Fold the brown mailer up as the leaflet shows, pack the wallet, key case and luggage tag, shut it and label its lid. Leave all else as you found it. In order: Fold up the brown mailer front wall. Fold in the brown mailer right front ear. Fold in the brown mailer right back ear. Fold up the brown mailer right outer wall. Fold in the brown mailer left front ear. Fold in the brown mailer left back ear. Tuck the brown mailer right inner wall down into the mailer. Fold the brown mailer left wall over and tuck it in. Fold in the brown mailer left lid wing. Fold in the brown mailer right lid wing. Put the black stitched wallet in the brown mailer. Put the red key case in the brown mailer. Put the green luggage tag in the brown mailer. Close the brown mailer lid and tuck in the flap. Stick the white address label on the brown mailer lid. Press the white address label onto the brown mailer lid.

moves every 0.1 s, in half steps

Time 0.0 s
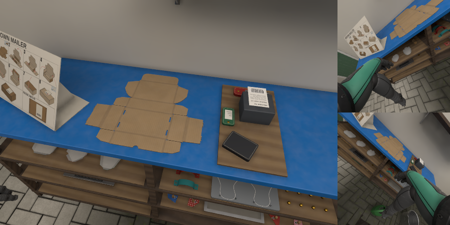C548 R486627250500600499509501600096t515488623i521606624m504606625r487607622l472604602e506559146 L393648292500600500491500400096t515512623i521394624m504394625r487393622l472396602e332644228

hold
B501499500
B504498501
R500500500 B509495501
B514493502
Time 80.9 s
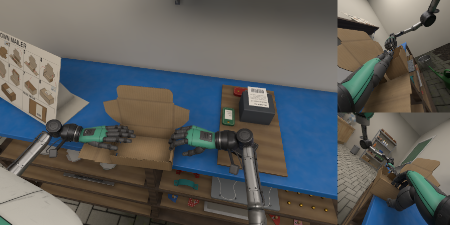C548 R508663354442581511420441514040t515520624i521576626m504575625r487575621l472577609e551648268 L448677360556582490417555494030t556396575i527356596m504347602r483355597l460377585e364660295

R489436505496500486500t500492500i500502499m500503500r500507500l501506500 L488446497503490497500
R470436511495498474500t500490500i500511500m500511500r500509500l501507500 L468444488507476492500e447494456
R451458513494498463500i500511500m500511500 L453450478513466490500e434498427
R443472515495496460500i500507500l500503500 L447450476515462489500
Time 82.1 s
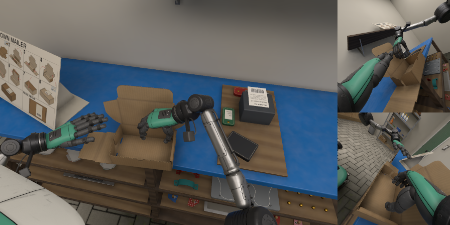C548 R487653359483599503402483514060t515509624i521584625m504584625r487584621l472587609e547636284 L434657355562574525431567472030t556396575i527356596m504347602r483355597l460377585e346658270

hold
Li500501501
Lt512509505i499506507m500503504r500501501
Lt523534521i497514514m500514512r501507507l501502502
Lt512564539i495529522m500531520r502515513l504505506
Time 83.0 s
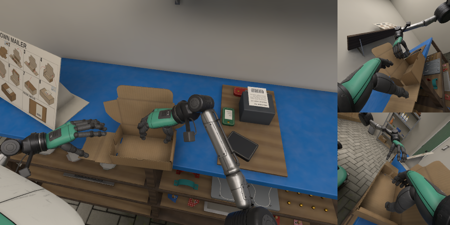C548 R487653359483598503402483514060t515509624i521584625m504584625r487584621l472587609e547636284 L434657355562574525431567472096t529501626i522392623m504387625r487385619l470392600e346658270

Lt487511497l502503502
Ll501501501
R495516502498500496500 Lt497492501i500505502m500506501r500506500l501503502
R485550505497500484500 Lt499486501i500511501m500511500r500511500l501508504
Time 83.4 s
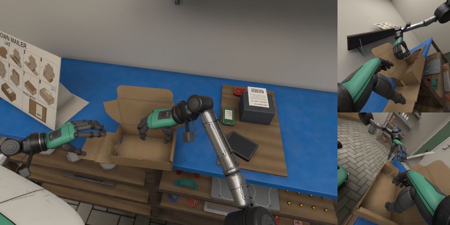C548 R487654359484599502402483514060t515509624i521584625m504584625r487584621l472587609e547636284 L434657355562574525431567472096t516509624i521395624m504395625r487395622l472397603e346658270

R479582507496500476500 Lt499486501i500511501m500512500r500512500l501508504
R483596506496500477500 Lt500489500i500511500m500511500r500512500
R492586501499500483500 L499506494501496497500t500489500i500511500m500512500r500512500l500505503
R498562501 L499518483504484494500t500490500i500512500m500512500r500512500l500509503
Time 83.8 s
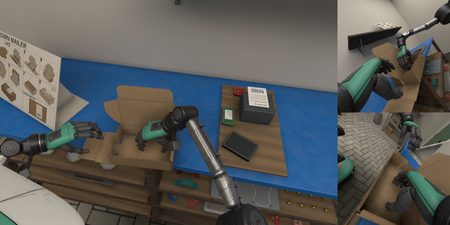C548 R484671360498600500401498514060t515509624i521584625m504584625r487584621l472587609e543639286 L434657355562574526432567471067t515492625i521411626m504410625r487411622l472405607e346658270

R500538500 L498528470507474490500t500496500i500510500m500510500r500505500l500509502
R499526498 L498532466508470488500t500497500i500504500m500505500r500505500l500505501
R501526497 L498532466508470488500m500501500l499503499
L499534470506470489500t500490499i500504500m500502500r500503500l499502498
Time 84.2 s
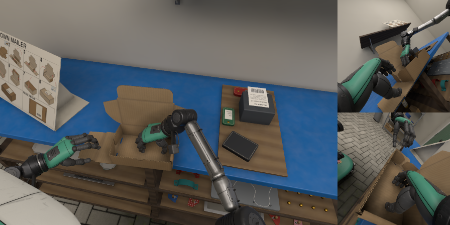C548 R484674360499600501401499514060t514508624i521583625m504583625r487584621l472587609e542640285 L433663348561567543445574462051t515486625i521419626m504419625r488419622l473418611e349661252

Rt501502501m499502501 L500528476505476491500t500499500i500501500m500501500l500497498
Ri500501501 L501516487l500500499
Ri500502501m499503501 Lt500504500i500499500
R502528499 L500500504500500500500l500502500
hold
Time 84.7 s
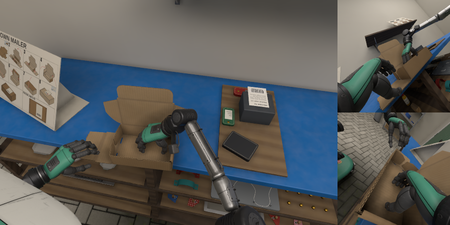C548 R484674360499600501401499514060t515508624i521583626m504583625r487584621l472587609e542640285 L433666346559564549451577459050t515486624i521421626m504421625r488420622l473418609e353662242

Rt501502501m500503500
hold
Rt501503501
Ri501503500
Rt501503500i501500500m500499500
Rt501508500i500497500m500497500
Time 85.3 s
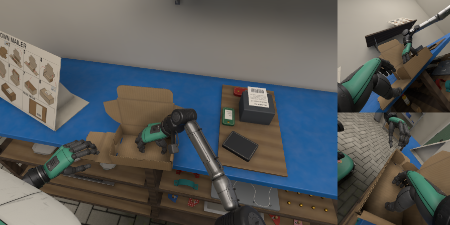C548 R484674360500600501401500514061t515509625i521583626m504586625r487584621l472587609e542640286 L433666346559564549451577459050t515486624i521421626m504421625r488420622l473418609e353662242

Rt501514499i500493500m500496500 L502502505
Rt501516499m500495500 L501502508
Rt501514499
Rt501512499i500495500
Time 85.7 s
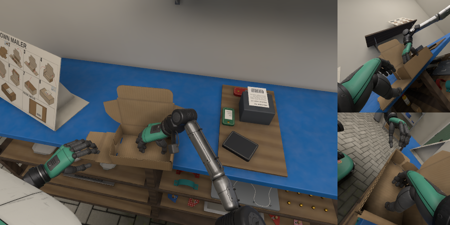C548 R484674360499600501401499514058t515509624i521583625m504581625r487584621l472587609e542640286 L433666346559564549451577459050t515486624i521421626m504421625r488420622l473418609e353662243

Rt501509500i500496500m501500500 L502502504
Rt501507500i500497500m500501500
Rt500505500i500498500m500502500
Rt500504500i500499500 L502514505
L505532506
Rt500503500 L508546512
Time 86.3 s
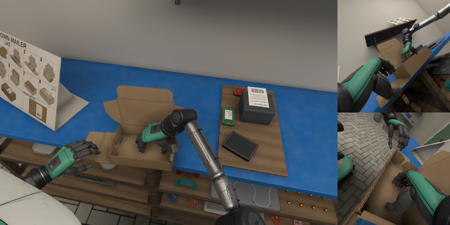C548 R484674360499600501401499514059t515508624i521583625m504582625r487584621l472587609e542640286 L433669347559564549451577459050t515486624i521421626m504421625r488420622l473418609e354663242

L510550517
Ri500500501m500502500 L515536539
L521514570
Rt501503500 L514482570
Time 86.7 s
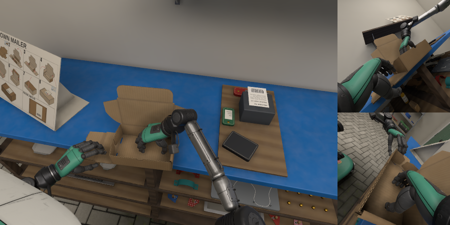C548 R484674360499600501401499514060t514508624i521583626m504584625r487584621l472587609e542641285 L436676354559564549451577459050t515486624i521421626m504421625r488420622l473418609e359667249

Ri500501500 L494454545
Rt500502500 L475438518497502503500
L467434510494506507500
L482426513492510510500
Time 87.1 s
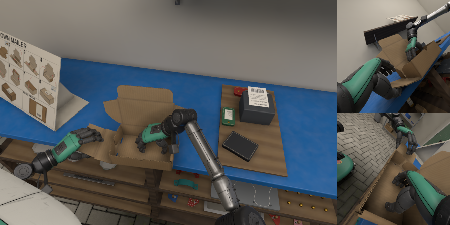C548 R484674360499600501401499514060t514508624i521583625m504584625r487584621l472587609e542641285 L433665359559566547448575459051t516487624i521421626m504421625r488420622l473418609e353664257

L506412519491512513500t499498500e470476575
L538412516491514513500t499498500
L563424509492514510500
L579446499494516507500
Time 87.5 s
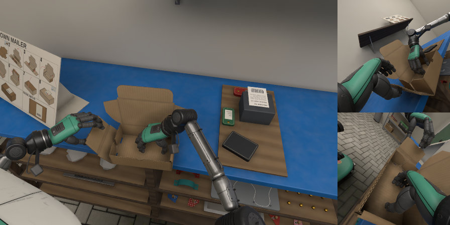C548 R484674360499600501401499514060t514508624i521583625m504584625r487584621l472587609e542641285 L438649361557573538439568460051t514487624i521421626m504421625r488420622l473418609e350661273

L584464493497516503500t500498500i500501500m500501500l500501500
L550482495500514500500t501496500i500502500r500506500l500506500
L492494501502512495500t501492499i500504499m500502499
L444502508503510492500r500505500
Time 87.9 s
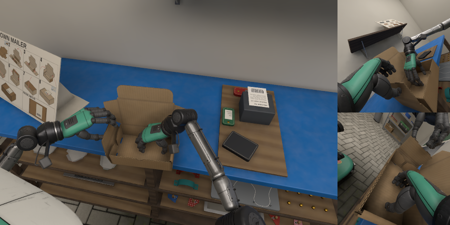C548 R484674360499600501401499514060t515508624i521583625m504584625r487584621l472587609e542641286 L448644360560574532435567466047t514484624i521423625m504422625r488424622l473423609e353660282

L427506509502510490500t501493500i500504500m500503500r500503500l500503500e472492467
L432510511503510492500t501495500i500503500m500503500r500503500l500503500
L439516515501512493500t501494500i500504500m500503500r500503500l500503500
L443520515501512493500t500502500i500499500m500501500r500498500l500497500
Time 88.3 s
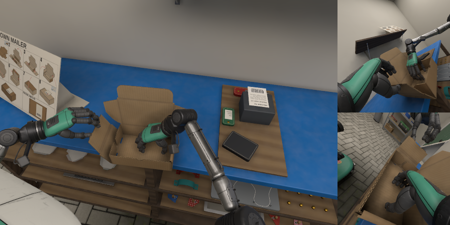C548 R484674360499600501401499514060t514508624i521583625m504584625r487584621l472587609e542641285 L434645361566570529436572472036t515477624i521427625m504425625r488428622l472427609e349659276

L441522516503512492500t500502500i500499500r500499500l500499500
L444528517503512492500t500501500i500499500
L448532517502514495500t500493499i500503500m500501500
L452536515502514495500t501486497i500507499m500503499
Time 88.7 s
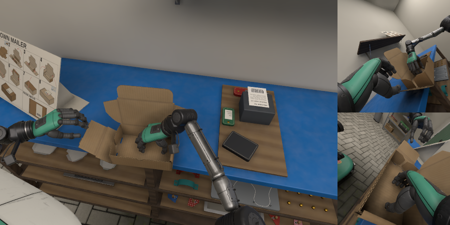C548 R484674360499600501401499514060t514508624i521583625m504584625r487584621l472587609e542641285 L424649363571566525438575478037t515478624i521426625m504425625r488427622l472425609e351661275

L452538515501512493500t500500501i500499500m500500501r500502500l500501500
L458554514501516493500t500498500i500502500m500502500
L470578516501524493500t499509502i500497501m500501501r500499500l500499500
L505572511501530493500m500501500l500499500
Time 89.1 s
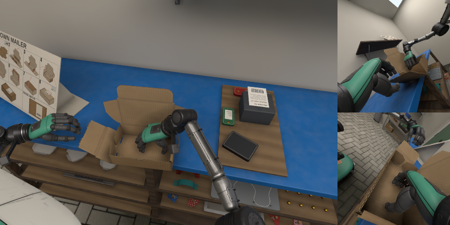C548 R484674360499600501401499514060t514508624i521583625m504584625r487584621l472587609e542641285 L415660365577561516440579488029t515473624i521430625m504428625r488428622l472426609e354662278

L548542505499530494500t500505500i500499500m500501500r500499500l501500500
L574498499500528496500t500505500i500497500m500497500r500497500l500497500
L578466498499526494500t500501500i500499500m500499500r500501500l500500501
L573454497499524494500t500505500i500494500m500494500r500495500l500495500
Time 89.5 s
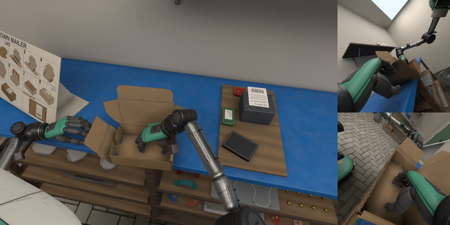C548 R484674360499600501401499514060t514508624i521583625m504584625r487584621l472587609e542641285 L426662364582557501443582499038t515480624i521427625m504427625r488426622l472424609e362663288

L578460498499522494500m500494500e531492545
L561478499500516496500m500494500
L533492500499508498500i500499500m500496500
hold
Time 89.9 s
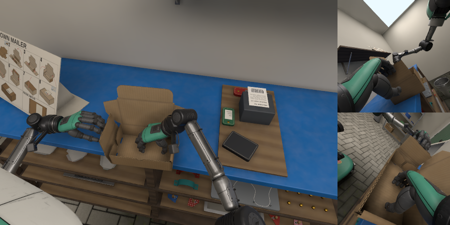C548 R484674360499600501401499514060t515508624i521583625m504584625r487584621l472587609e542641286 L438657363583554491446584506047t515484624i521422625m504421625r488422622l473420609e367662294

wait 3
Lm500500501
hold
hold
L541502499500504500500t500503500i500497500m500497500r500497500l500497500
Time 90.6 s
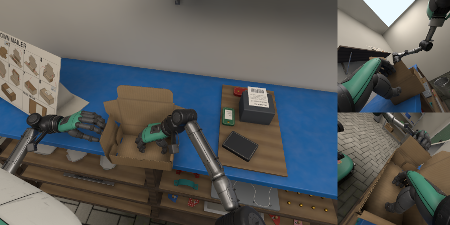C548 R484674360499600501401499514060t514508624i521583625m504584625r487584621l472587609e542641285 L438656363583554491446584506047t515484624i521422625m504421626r488422622l473420609e367662294

L578502493500508504500
L586508492501506517500t500504500i500497500m500496499r500497500l500496500
L565516493505502531500i500498500m500496500r500498500l500498500
L542524496506500537500i500498500
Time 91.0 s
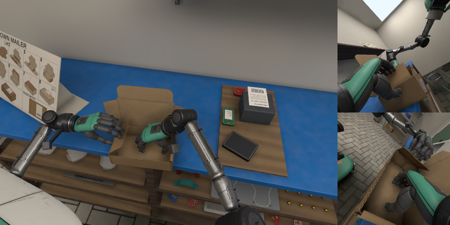C548 R484674360499600501401499514060t514508624i521583625m504584625r487584621l472587609e542641286 L452659361575565489435576510054t514488624i521419625m504418625r487418622l473416609e371661298

L528526498505500540500t500502500m500495501r500498500l500499500
L518528501506500541500t501501500
L516528502506500541500t501499500i500501500m500499500r500500499l500501500
L510526502506498541500t501498500i500501500m500499500r500502500l500503500
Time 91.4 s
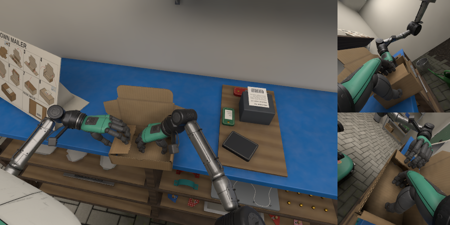C548 R484674360499600501401499514061t514508624i521583625m504584625r487584621l472587609e542641285 L455664361554584492417555512058t515490624i521418625m504415625r487417621l473416609e369657302

L508522503505498540500t500492500i500503500m500502500r500505500l500505500
L505516502505500540500t500491500i500504500
L506514504505500540500m500503500r500503500
L506514504507500541500t500494500i500504500m500503500r500503500l500502500
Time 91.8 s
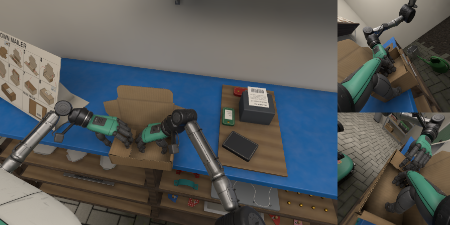C548 R484674360499600501401499514061t514508624i521583625m504584625r487584621l472587609e542641285 L455667361533594495407533513050t515484624i521421625m504417625r487422622l472420609e369652308

L508516503507500539500t500495500i500505500m500503500r500503500l500503500
L505518502507500539500m500503500r500503500l500503500
L503522503505500535500t500495500i500504500m500503500r500503500l500503500
L502524504502500530500t500494499m500503500r500503500l500503500
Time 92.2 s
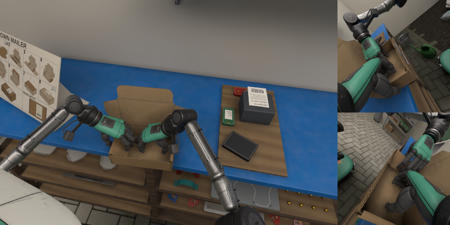C548 R484674360499600501401499514061t514508624i521583625m504584625r487584621l472587609e542641285 L454670361505600500401505514041t515480624i521426625m504421625r487426622l472424609e371647313

L500524504502498523500i500503500m500503500r500503500l500503500
L498520505502500510500t500495499i500504500m500503500r500503500l500503500
L495516504501500497500t500495500i499505500m500503500
L495512504499502494500t500494499m500503499r500502500l500502500
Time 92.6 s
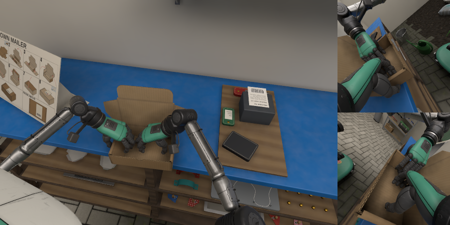C548 R484674360499600501401499514061t514508624i521583625m504584625r487584621l472587609e542641285 L453673361499600501401499514033t515475624i521429625m504425625r488429622l472427609e372646314

L495506504t500492499i500505499m500504499r500503500l500503500
L495504504t501492499i500506499m500504500r500503500l500503500
L495502504498504501500t501491499i500506499m500503500
L495502504t500491498i500507499m500503500r500502500l500502500
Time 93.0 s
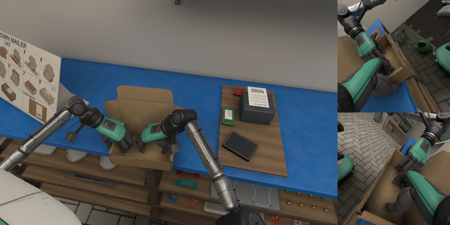C548 R484674360499600501401499514061t514508624i521583625m504584625r487584621l472587609e542641285 L452673361499600500401499516026t516471623i521431625m504429625r488432622l472430609e372646314

L497500503499504498500t500490497i500509498m500504499r500503500l500503500
L495500504t500489497i500511497r500504500
L495500504500504500500t501489497i499512497m500504499r500503499
L495500504t501488497i499512497r500504499l500501500
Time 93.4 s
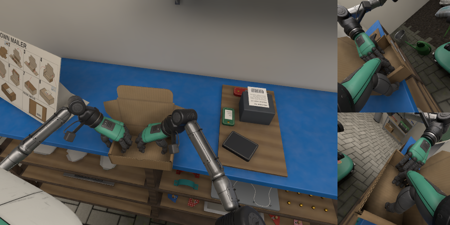C548 R484674360499600501401499514060t514508624i521583625m504584625r487584621l472587609e542641285 L452673361500600500402500518022t515469623i521432625m504431624r487434622l472433609e371646314

L494500505t501487496i500513496m500504499l500501500
L494500505500502500500t501486495i500515496l500502500
Lt501485495m500505499
Li499516496r501504499
